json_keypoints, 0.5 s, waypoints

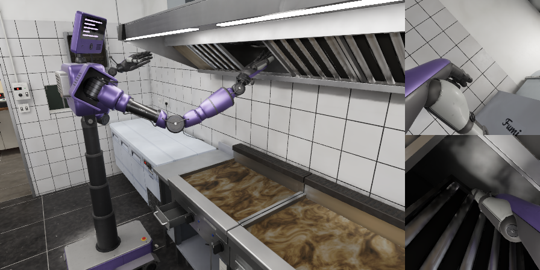R 1000 -724 1885, 4 0 100, 100 0 -4, 52, tips 97 182 130, 46 251 169, 8 268 178, -31 253 170, -70 215 149. L 658 430 1794, 62 -77 15, -70 -63 -34, 168, tips 26 19 216, 37 -182 218, 7 -183 219, -22 -184 213, -49 -181 180. Camera -252 -1957 1845, 51 80 -32, 84 -55 -3
{"right": {"points": [994.5, -723.1, 1765.1, 964.0, -723.6, 1886.6, 1035.6, -723.6, 1883.4], "thumb": [96.7, 181.7, 130.0], "index": [46.4, 250.8, 169.4], "middle": [7.8, 268.5, 178.4], "ring": [-30.9, 253.4, 169.7], "little": [-69.5, 214.9, 148.6]}, "left": {"points": [583.7, 522.6, 1776.1, 591.7, 370.9, 1762.9, 723.8, 489.0, 1825.9], "thumb": [26.3, 18.5, 216.2], "index": [36.8, -182.4, 218.3], "middle": [7.0, -183.0, 219.2], "ring": [-21.9, -184.0, 212.7], "little": [-49.1, -180.8, 180.0]}}

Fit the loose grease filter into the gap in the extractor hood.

{"right": {"points": [1006.0, -718.4, 1762.7, 967.5, -720.4, 1881.4, 1036.5, -721.9, 1883.7], "thumb": [96.8, 181.6, 130.1], "index": [46.3, 250.7, 169.5], "middle": [7.2, 264.2, 183.2], "ring": [-30.8, 253.0, 172.1], "little": [-69.4, 214.9, 148.6]}, "left": {"points": [583.2, 523.0, 1775.9, 591.0, 371.3, 1763.0, 723.1, 489.2, 1826.2], "index": [36.9, -182.4, 218.3]}}
